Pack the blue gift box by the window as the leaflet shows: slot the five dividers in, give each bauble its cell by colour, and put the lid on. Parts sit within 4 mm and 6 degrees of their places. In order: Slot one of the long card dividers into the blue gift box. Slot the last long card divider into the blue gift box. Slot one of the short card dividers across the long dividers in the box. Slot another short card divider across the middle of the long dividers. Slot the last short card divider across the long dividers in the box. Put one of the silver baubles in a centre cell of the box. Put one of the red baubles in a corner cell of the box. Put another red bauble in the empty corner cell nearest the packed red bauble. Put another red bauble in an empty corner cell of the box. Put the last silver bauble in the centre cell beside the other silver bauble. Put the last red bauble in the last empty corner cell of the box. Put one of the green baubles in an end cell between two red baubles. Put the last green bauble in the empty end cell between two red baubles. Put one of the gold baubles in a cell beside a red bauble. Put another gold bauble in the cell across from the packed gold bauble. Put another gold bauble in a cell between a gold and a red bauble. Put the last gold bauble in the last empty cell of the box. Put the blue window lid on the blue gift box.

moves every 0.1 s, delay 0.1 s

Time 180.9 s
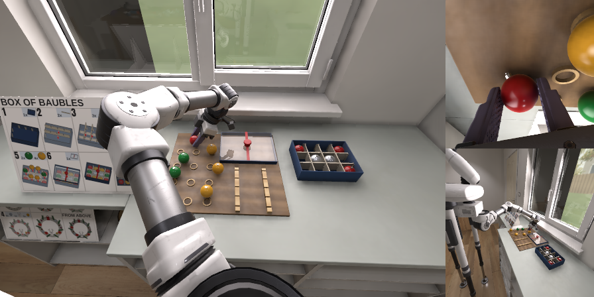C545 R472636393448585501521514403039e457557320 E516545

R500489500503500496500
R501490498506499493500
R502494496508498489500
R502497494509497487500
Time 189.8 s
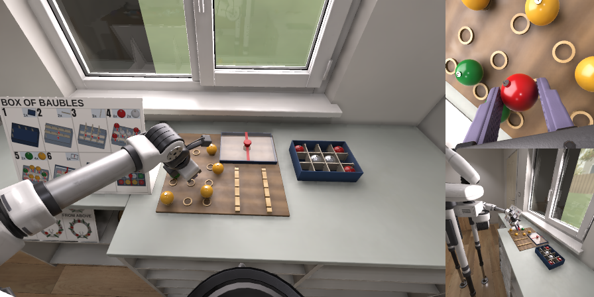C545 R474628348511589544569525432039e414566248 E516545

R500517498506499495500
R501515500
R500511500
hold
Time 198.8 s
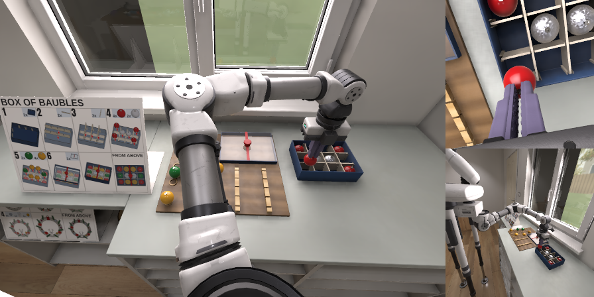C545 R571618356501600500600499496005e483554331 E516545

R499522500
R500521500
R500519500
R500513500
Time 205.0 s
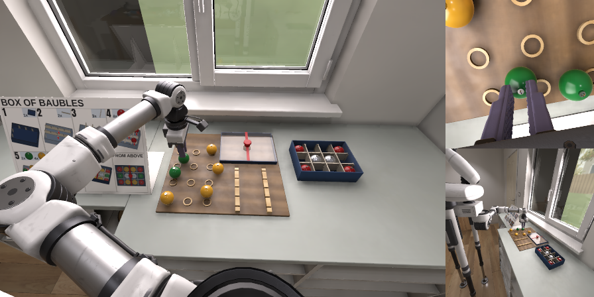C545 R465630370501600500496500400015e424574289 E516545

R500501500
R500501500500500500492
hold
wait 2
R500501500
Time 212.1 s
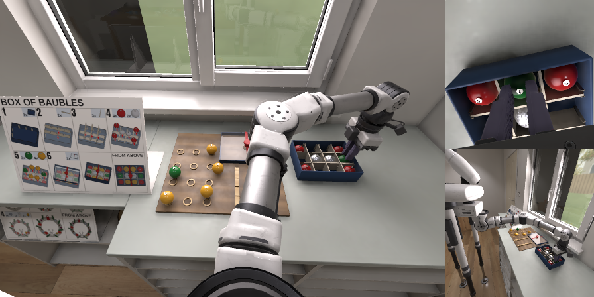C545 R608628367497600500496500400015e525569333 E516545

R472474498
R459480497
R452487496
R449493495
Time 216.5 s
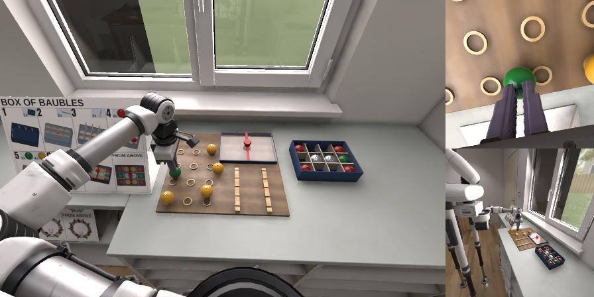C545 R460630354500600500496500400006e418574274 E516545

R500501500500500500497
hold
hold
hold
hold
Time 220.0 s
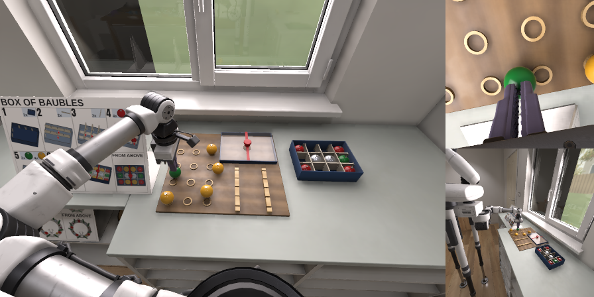C545 R460630354500600500496500400012e418574274 E516545

hold
R500502500
R500503500500500500492
hold
R500503500
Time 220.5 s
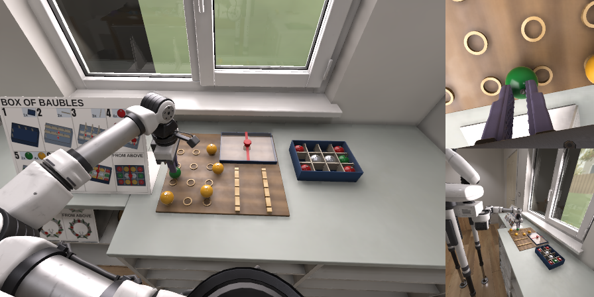C545 R460630354500600500496500400015e418574274 E516545

hold
hold
hold
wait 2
R500495500
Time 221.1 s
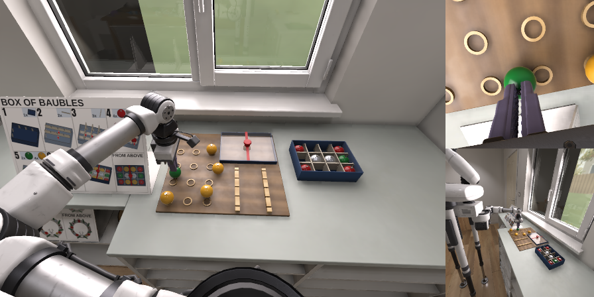C545 R460630354500600500496500400005e418574274 E516545

R502485500
R510472501
R520464503
R533469505
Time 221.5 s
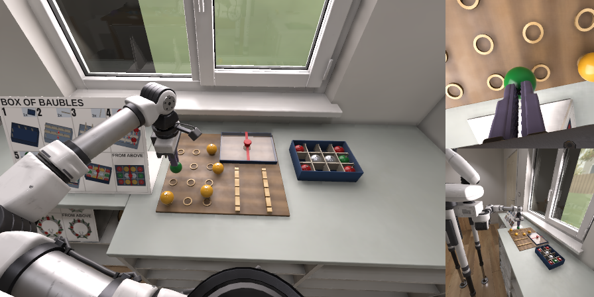C545 R464619355500600500496500400005e419568276 E516545

R543478506
R549486507
R551492507
R552497507
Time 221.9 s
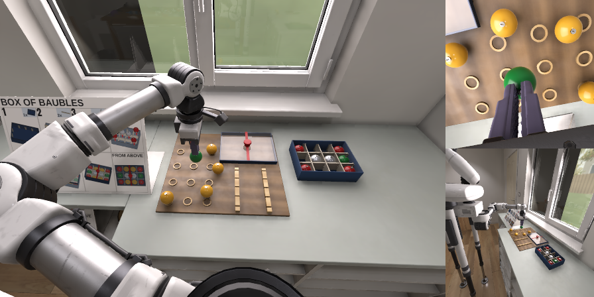C545 R485612357500600500496500400005e426563289 E516545

R553499507
R553500507
R552500507
R551500507500500499500
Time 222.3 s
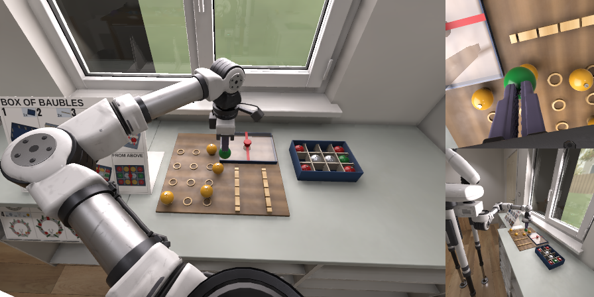C545 R505612360500600500496500400005e434561300 E516545

R552500507
R552500507
R552500507
R552500507
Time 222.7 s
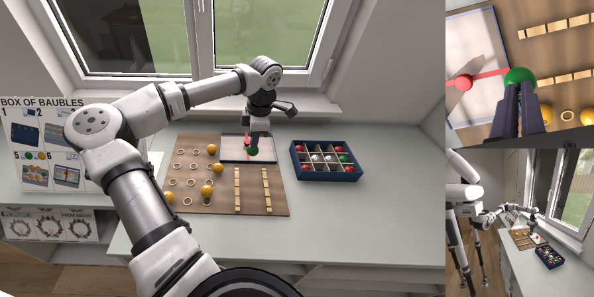C545 R530612363500600499496499400005e452559317 E516545

R552500507
R552501507
R552501507
R550501506
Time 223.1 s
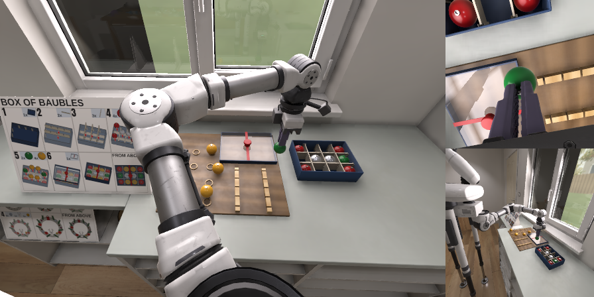C545 R550612365500600499496499400005e466558326 E516545

R547501506
R539503505
R530505504
R517507502
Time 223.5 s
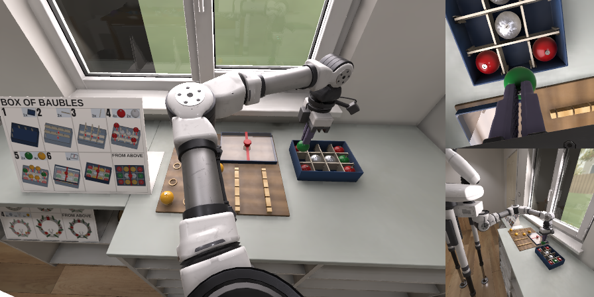C545 R570613368500600499496499400005e487559333 E516545

R506508501
R501506501
R500502500
hold
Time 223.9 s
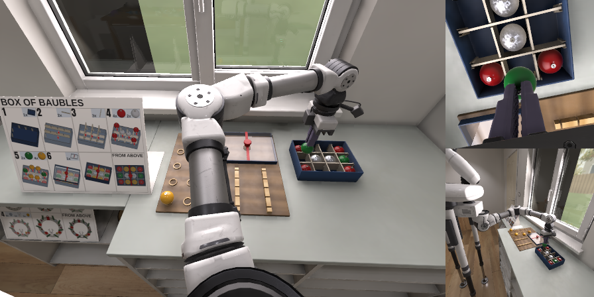C545 R572616368501600499496499400005e488561333 E516545

hold
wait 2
R499500500
hold
hold
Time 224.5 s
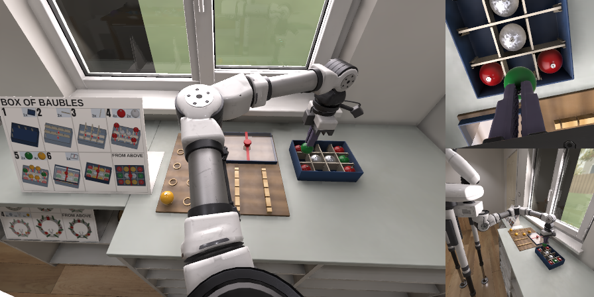C545 R571616368501600500496500400005e488560333 E516545

hold
R500508500
R499516500
R499521500
R499523500
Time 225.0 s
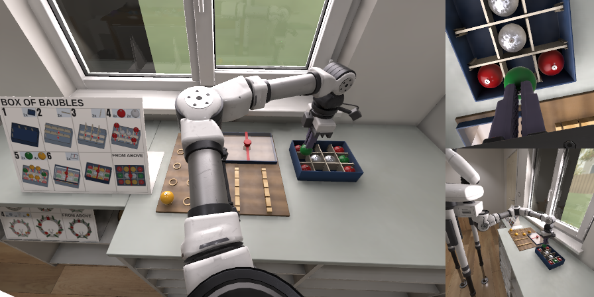C545 R571620368501600500496500400005e487563334 E516545

R500521500
R500519500
R500514499
R500509500
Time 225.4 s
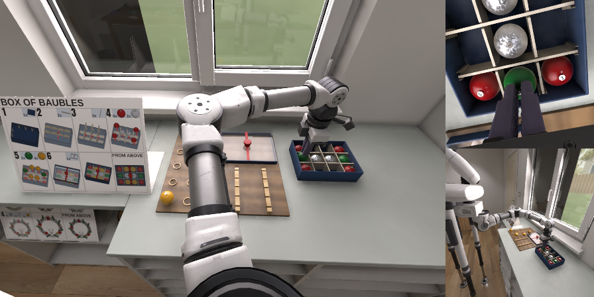C545 R571629368501600499496499400005e487567334 E516545

R500504500
hold
hold
hold
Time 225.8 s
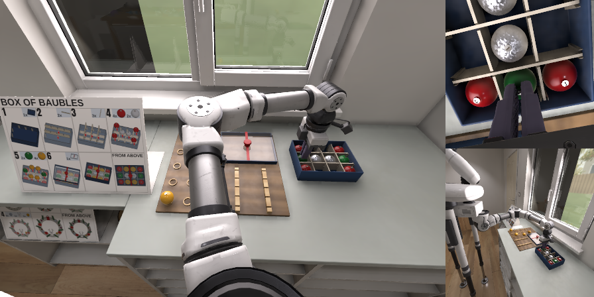C545 R571631368501600500496500400005e487568335 E516545

R500500500500500500509
hold
hold
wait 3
R500495500
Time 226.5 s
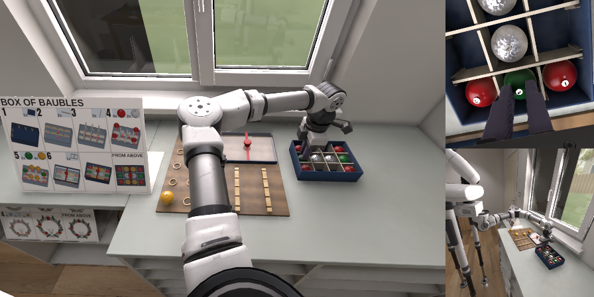C545 R571631368501600500496500400014e487568335 E516545

R500488500
R493480499500500500506
R482475498
R469476496
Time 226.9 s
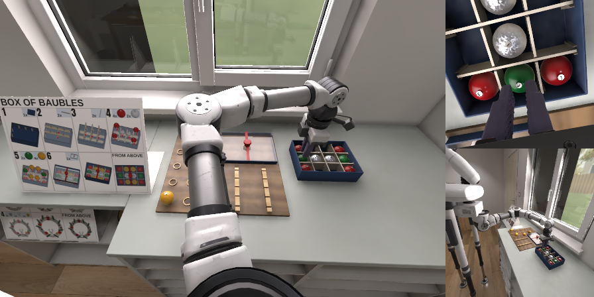C545 R570626368501600500496500400014e486565334 E516545

R458483494
R453490493
R451495493
R450498493
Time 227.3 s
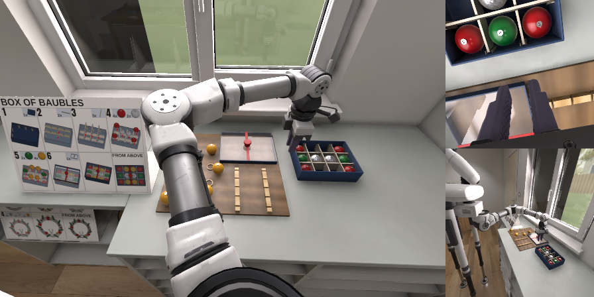C545 R551618365501600500496500400020e466560326 E516545

R450499493
R451499493e461504476
R451500493
R450501493
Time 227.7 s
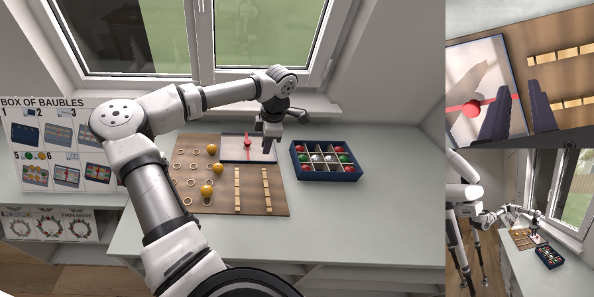C545 R529617362501600500496500400020e448561315 E516545

R450501493
R451502493
R454504494
R460506495
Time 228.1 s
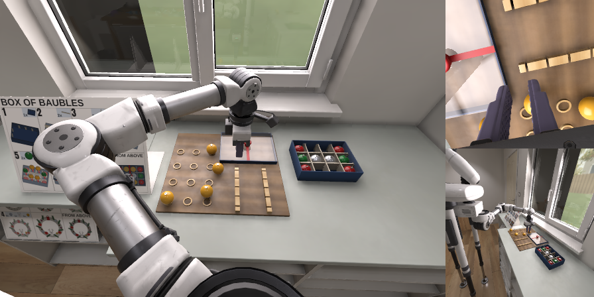C545 R508618359501600500496500400020e434563302 E516545

R469509495
R480511497
R491511499
R498508500
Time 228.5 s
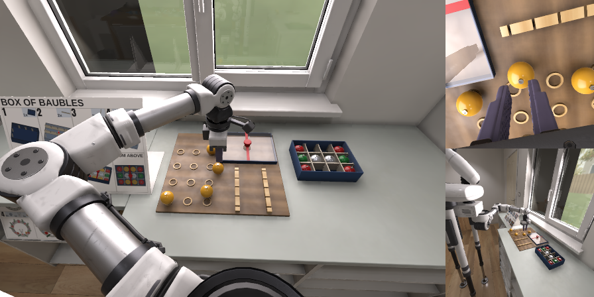C545 R497622358501600500496500400020e430565296 E516545

hold
hold
hold
R500506500500500500494
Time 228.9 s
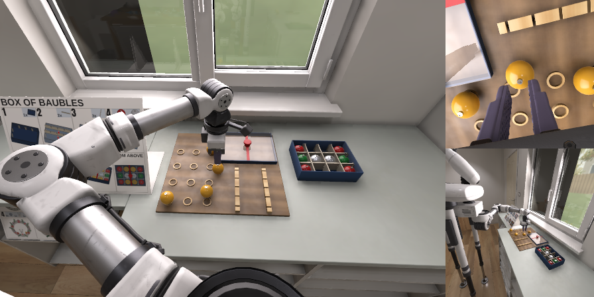C545 R496624358501600500496500400020e429566296 E516545

R500511500
R500512500
R501511500
R501510500
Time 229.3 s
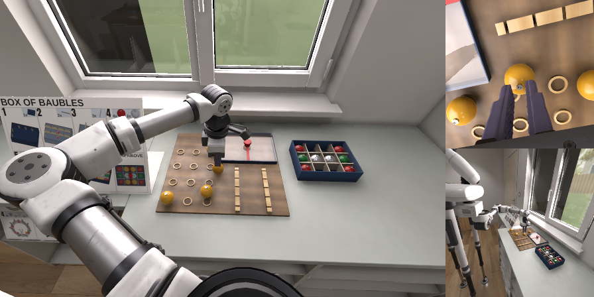C545 R496628358501600500496500400014e429568297 E516545

R500507500
R499504500
hold
hold
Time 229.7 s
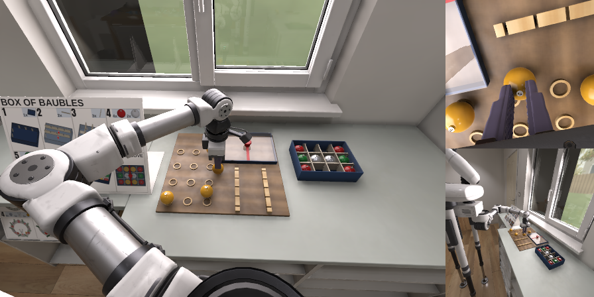C545 R496630358501600500496500400014e429569297 E516545

R500501500500500500492
hold
hold
hold
hold
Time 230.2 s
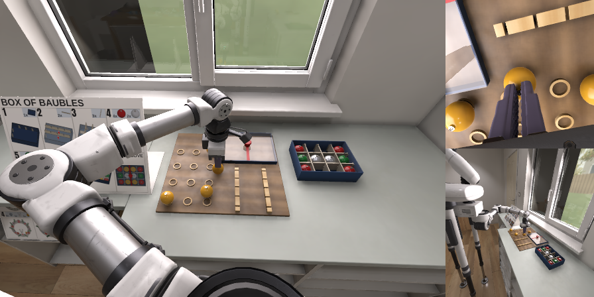C545 R496630358501600500496500400005e429569297 E516545

hold
R500493500
R502483501
R510471503
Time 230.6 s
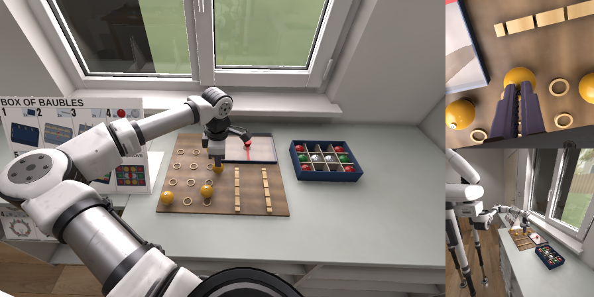C545 R496627358501600500496500400005e429567296 E516545

R521464505
R533469507
R543478509
R549487511
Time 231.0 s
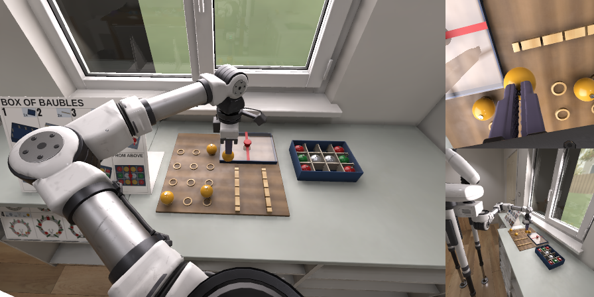C545 R510614361501600500496500400005e438560305 E516545

R551493511
R552497511
R552499511
R552500512
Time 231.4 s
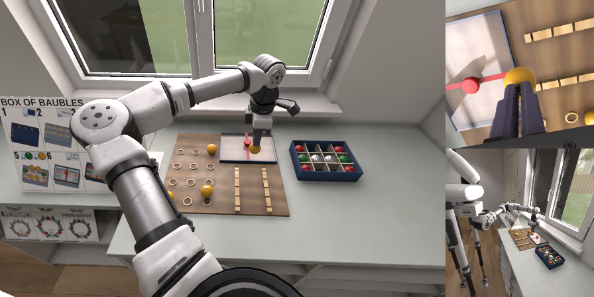C545 R532612365500600499496499400005e454558319 E516545

R551500512
R551500511
R552500511
R552500512
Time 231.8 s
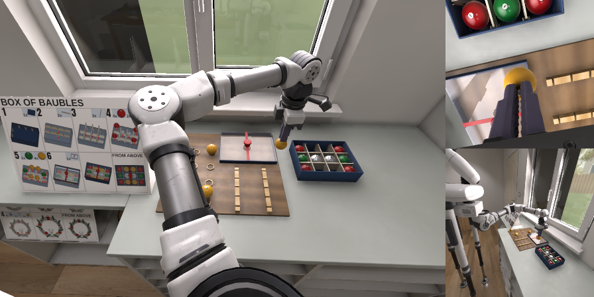C545 R555612370500600499496499400005e474558329 E516545

R552500512
R551501511
R551501511
R550501512
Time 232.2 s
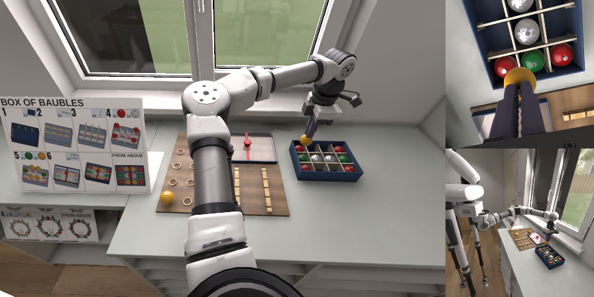C545 R577612375500600499496499400005e497559334 E516545

R547502511
R539504509
R530506507
R516508505
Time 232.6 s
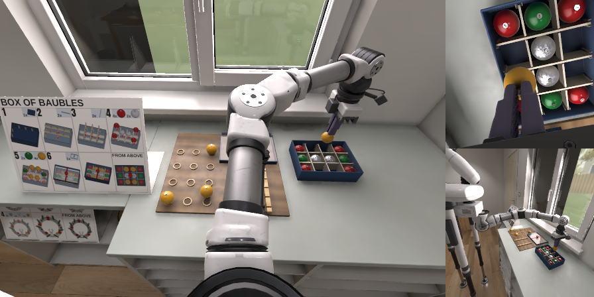C545 R595613379501600499496499400005e516562334 E516545

R506509502
R501506501
R500502500
hold
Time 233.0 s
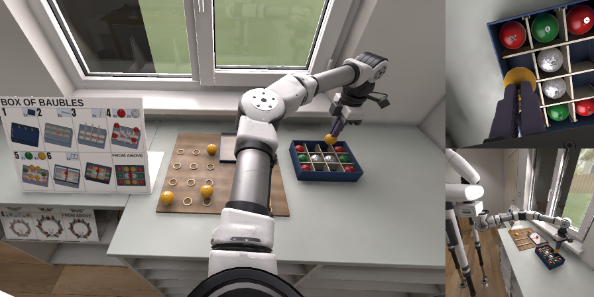C545 R596616379501600500496500400005e518563334 E516545

hold
R500508500
R500516500
R500521500
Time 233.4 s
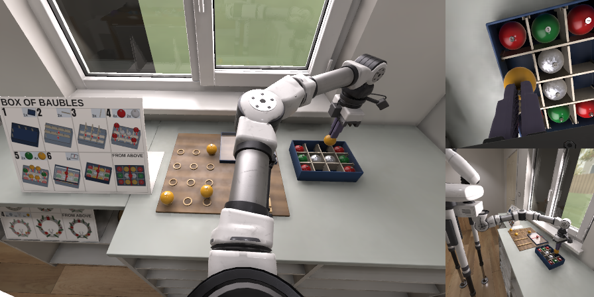C545 R596619379501600500496500400005e517565335 E516545

R500522500
R500521500
R500519500
R500514500
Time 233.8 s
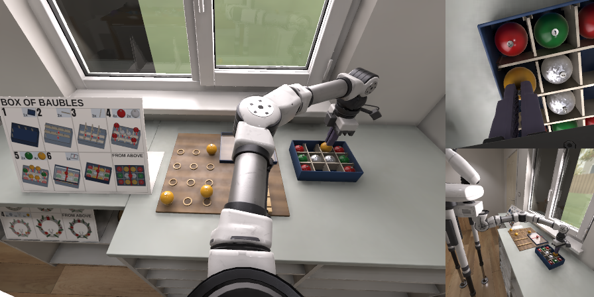C545 R596628379501600500496500400005e517569335 E516545

R500509500
hold
hold
hold
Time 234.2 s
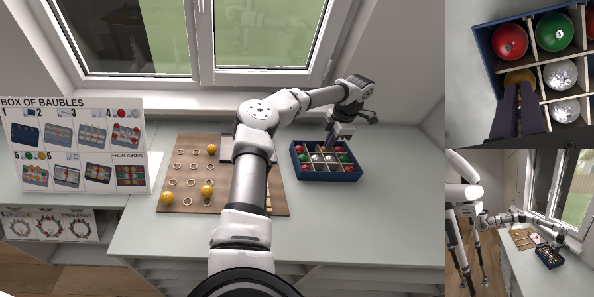C545 R596630379501600500496500400005e517570335 E516545

R500500500500500500510
hold
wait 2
R500496500
R500489500
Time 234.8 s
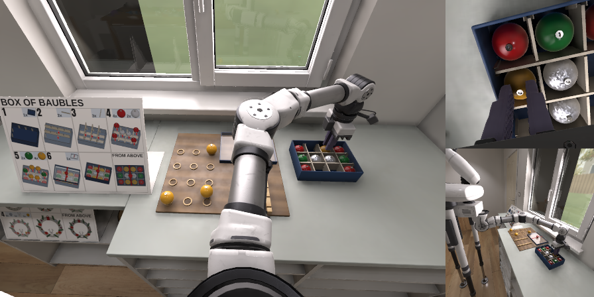C545 R596630379501600500496500400015e517570335 E516545

R499484494
R499484484
R499489477500500500505
R499495474
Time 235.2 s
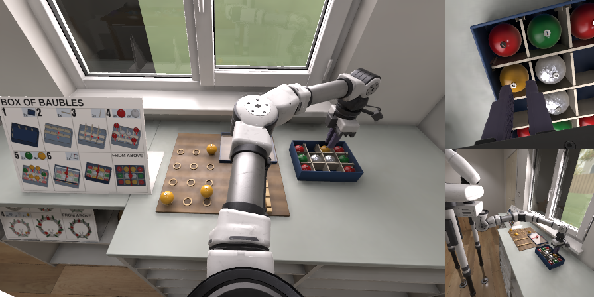C545 R596624375501600500496500400015e513566335 E516545

R500500479
R500503488
R500503494
hold
